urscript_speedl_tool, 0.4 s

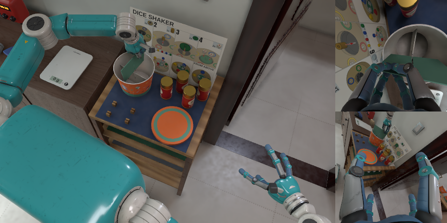R 310 824 262, -37 33 87, 93 8 36, 126, tips 0 -73 123, 72 0 123, 0 72 123, -72 0 123. L -90 951 779, 15 96 25, 23 21 -95, 2, tips 0 8 122, 8 0 123, 0 -8 123, -8 0 122. Camera 1150, 3 88 47, 100 -3 0

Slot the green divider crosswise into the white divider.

speedl(in_tool([0.000, 0.000, 0.000, 0.00, 0.00, 0.00]), a=5) # right
rq_move(0) # right
set_thumb([0.000, 0.000, 0.000]) # right
set_index([0.000, 0.000, 0.000]) # right
set_middle([0.000, 0.000, 0.000]) # right
set_ring([0.000, 0.000, 0.000]) # right
speedl(in_tool([-0.015, 0.017, 0.081, 0.00, 0.00, 0.00]), a=5) # left
rq_move(255) # left
set_thumb([0.003, -0.001, 0.000]) # left
set_index([0.000, 0.000, 0.000]) # left
set_middle([0.000, 0.000, 0.000]) # left
set_ring([0.000, 0.000, 0.000]) # left
